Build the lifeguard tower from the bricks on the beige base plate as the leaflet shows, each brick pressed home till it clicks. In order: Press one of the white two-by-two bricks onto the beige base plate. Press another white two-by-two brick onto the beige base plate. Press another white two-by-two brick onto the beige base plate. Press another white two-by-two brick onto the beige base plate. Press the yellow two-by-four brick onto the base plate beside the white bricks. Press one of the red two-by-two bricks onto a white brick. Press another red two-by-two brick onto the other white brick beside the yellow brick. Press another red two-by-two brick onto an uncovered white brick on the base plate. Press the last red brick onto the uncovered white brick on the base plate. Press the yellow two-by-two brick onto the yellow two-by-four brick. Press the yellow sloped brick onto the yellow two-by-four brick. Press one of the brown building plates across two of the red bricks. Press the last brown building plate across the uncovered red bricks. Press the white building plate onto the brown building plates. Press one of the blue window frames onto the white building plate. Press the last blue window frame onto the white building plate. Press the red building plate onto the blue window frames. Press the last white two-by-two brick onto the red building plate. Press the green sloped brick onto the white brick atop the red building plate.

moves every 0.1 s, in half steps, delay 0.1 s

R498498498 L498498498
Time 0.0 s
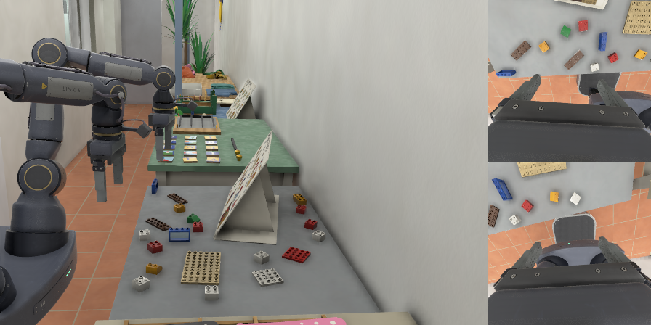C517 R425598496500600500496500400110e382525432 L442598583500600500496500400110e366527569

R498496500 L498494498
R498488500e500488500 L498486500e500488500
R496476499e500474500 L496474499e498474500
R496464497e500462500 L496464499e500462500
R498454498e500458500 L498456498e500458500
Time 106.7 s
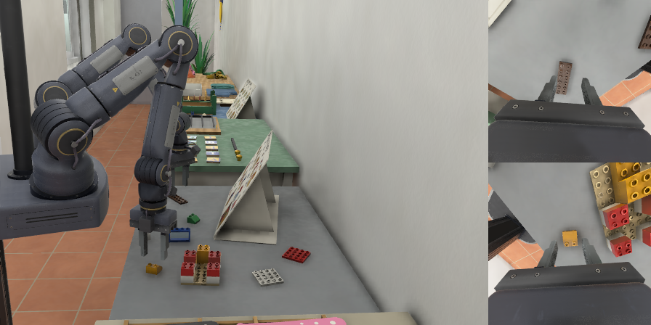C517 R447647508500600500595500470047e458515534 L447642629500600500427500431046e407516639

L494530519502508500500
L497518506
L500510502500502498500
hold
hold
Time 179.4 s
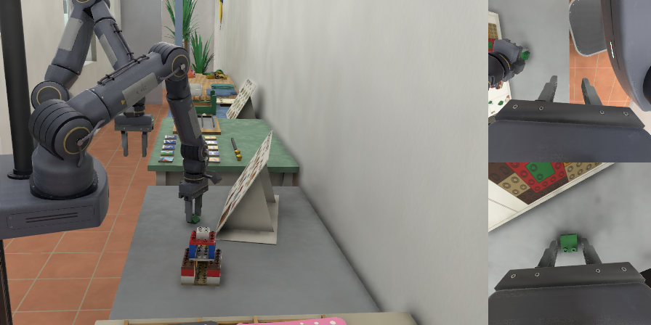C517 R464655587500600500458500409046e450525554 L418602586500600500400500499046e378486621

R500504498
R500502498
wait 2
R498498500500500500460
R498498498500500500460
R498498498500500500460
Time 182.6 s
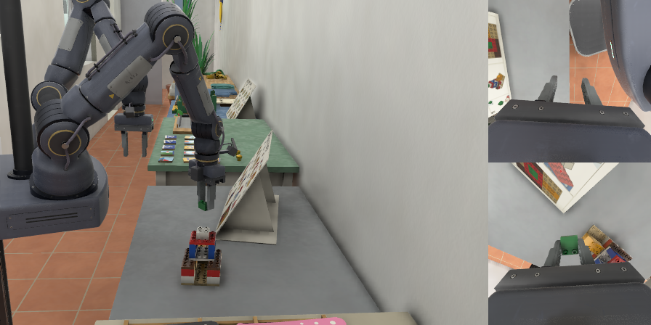C517 R478626544500600500571500429031e458503505 L418602585500600500400500499046e378486621

R501488439500462500500
R501488439500464500500
R500488437500462500500
R500488439498462500500
R500488439498462500500
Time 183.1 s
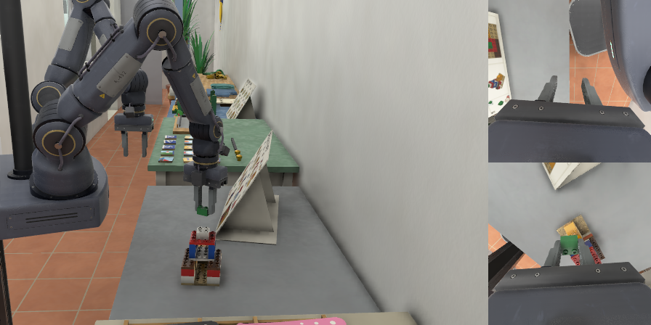C517 R478623528500600500591500459031e454500490 L418602585500600500400500499046e378486621

R500490439500462502500
R500492437500462502500
R501494443500466500500
R501498453500470498500
R500502467500478500500
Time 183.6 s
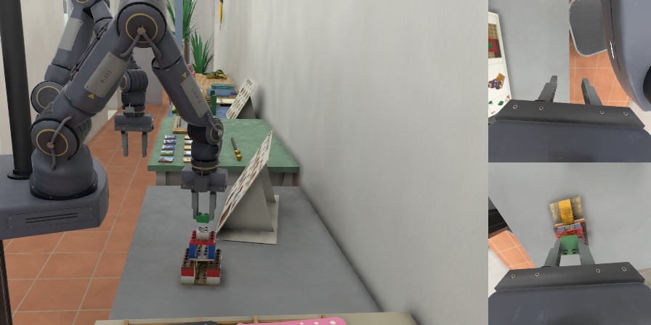C517 R479621512500600500600500492031e449499477 L418602585500600500400500499046e378486621

R497504481498488500500
R498504489498494500500
R499502496500496500500
hold
R498498500
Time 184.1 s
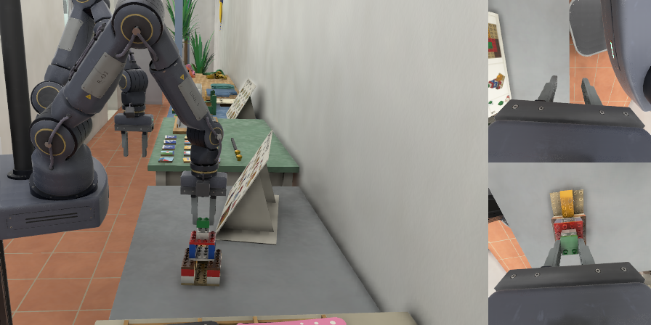C517 R479622508500600500600500501031e448499474 L418602585500600500400500499046e378486621

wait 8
R498500502
hold
hold
hold
hold
hold
hold
R498502500
R496508499
R496510499
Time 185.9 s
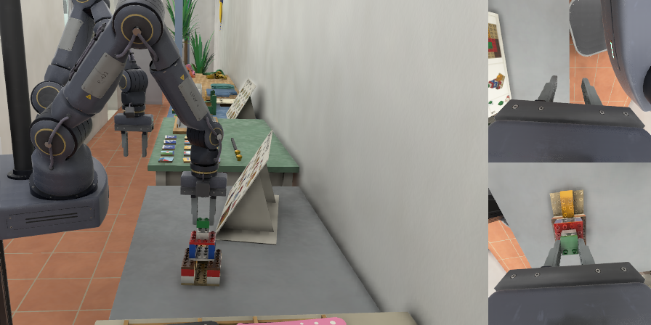C517 R479622508500600500600500501031e448499475 L418602585500600500400500499046e378486621

R498508500
R498508500
R498510502
R498514502
R498518500
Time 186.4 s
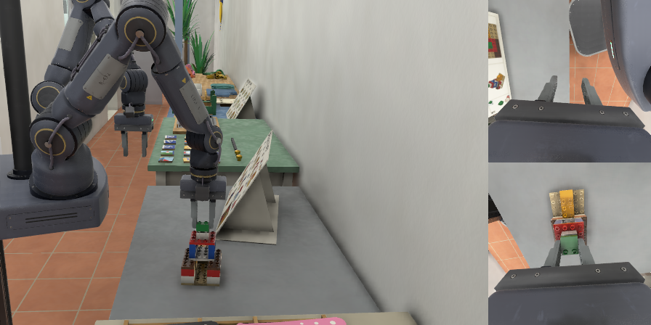C517 R479624508500600500600500501031e450500475 L418602585500600500400500499046e378486621

R498520500
R498522500
R498516500
R498510500
hold
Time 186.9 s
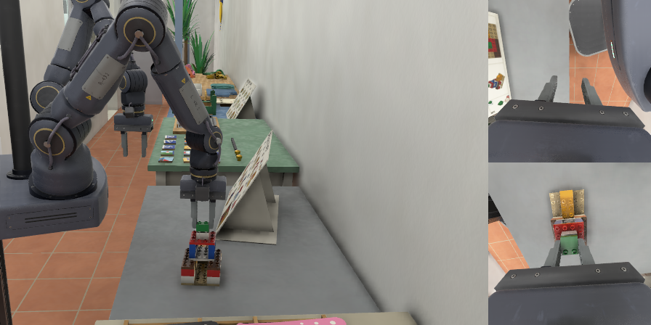C517 R479624508500600501600500501031e450501475 L418602585500600500400500499046e378487621

hold
R498500502
R498492502
hold
R498492502
hold
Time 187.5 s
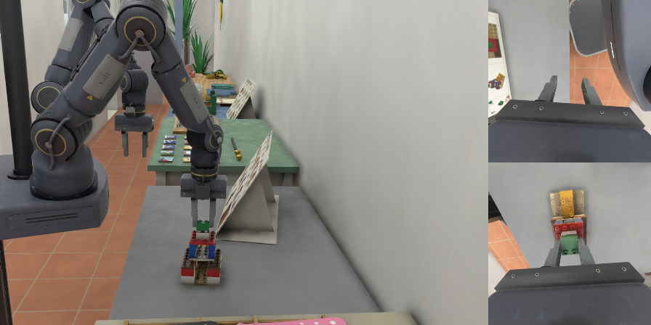C517 R479624508500600500600500501031e449500475 L419602585500600500400500499046e378487621

R498500500
R498504500
R498506500
R498510500
R498512500
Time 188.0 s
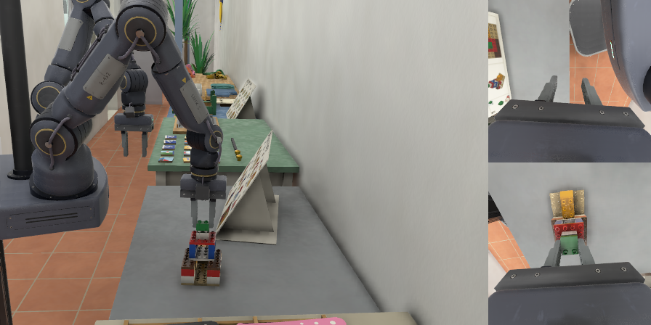C517 R479624508500600500600500501031e450500475 L418602585500600500400500499046e378486621

R498512502
R498516502
R498516500
hold
R498510500
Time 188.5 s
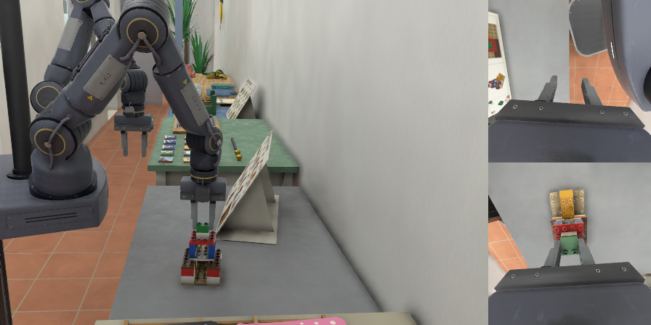C517 R479625508500600500600500501031e451501476 L418602585500600500400500499046e378486621

R498504500
hold
hold
R498504502500500500515
hold
hold
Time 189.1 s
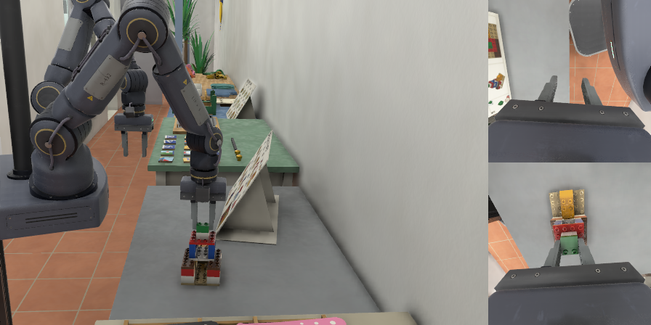C517 R479625508500600500600500501031e451501476 L418602585500600500400500499046e378487621

hold
R498500500
hold
R496496499
R498484500
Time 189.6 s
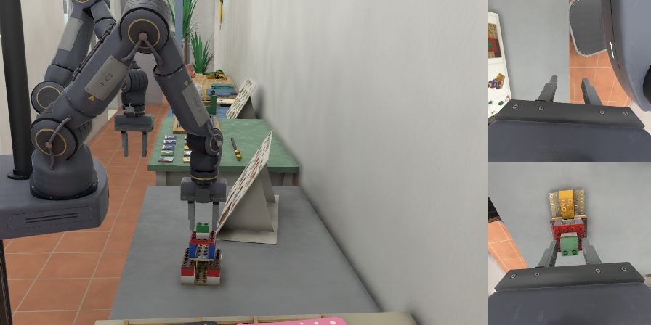C517 R479626508500600500600500501046e451501476 L418602585500600500400500499046e378486621

R498466500
R497448493
R497438485
R495440460
R492450437
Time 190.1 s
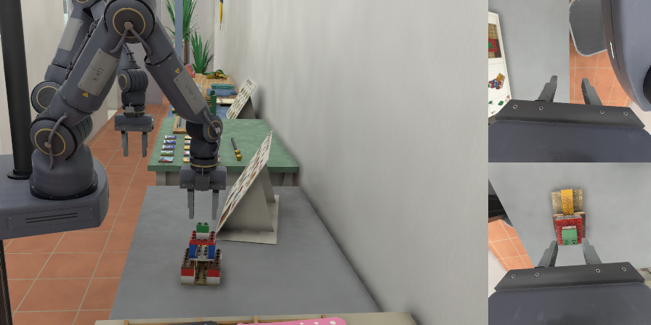C517 R479616507500600500600500501046e443496473 L418602585500600500400500499046e378486621

R491462429
R492476435
R493488450
R497496465
R497498481
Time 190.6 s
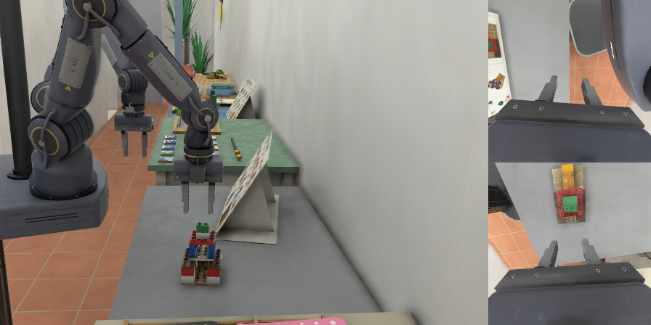C517 R477607491500600500600500501046e430490468 L418602585500600500400500499046e378487621

hold
hold
hold
hold
hold
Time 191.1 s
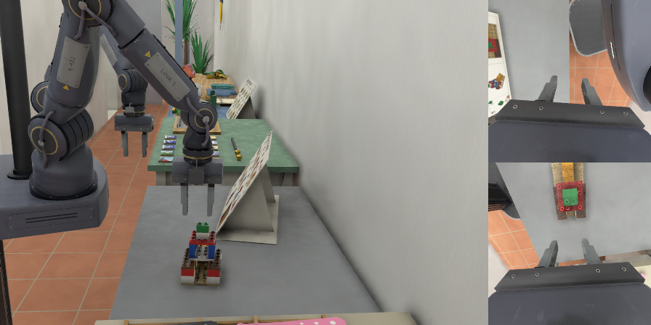C517 R477607488500600500600500501046e429490468 L418602585500600500400500499046e378486621

hold
hold
hold
hold
hold
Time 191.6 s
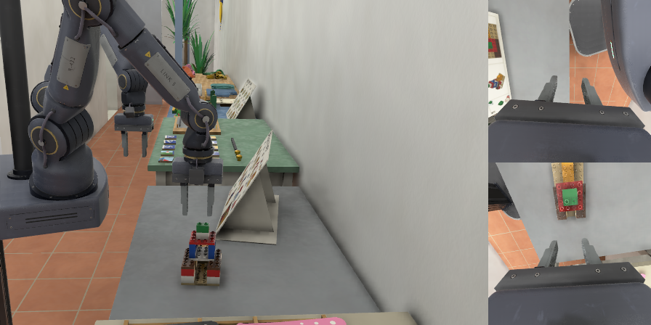C517 R477607488500600500600500501046e429490468 L418602585500600500400500499046e378486621

done
